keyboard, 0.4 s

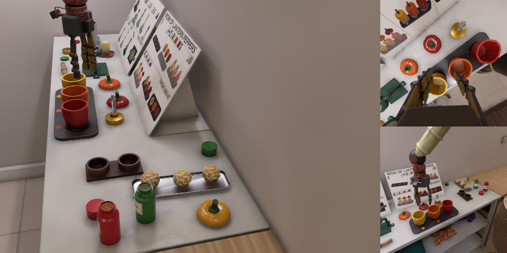R -329 497 1160, 0 100 1, -33 1 -95, 60. Camera 630, 2 52 85, 100 -4 0

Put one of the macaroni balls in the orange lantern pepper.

> d70 r5 s68
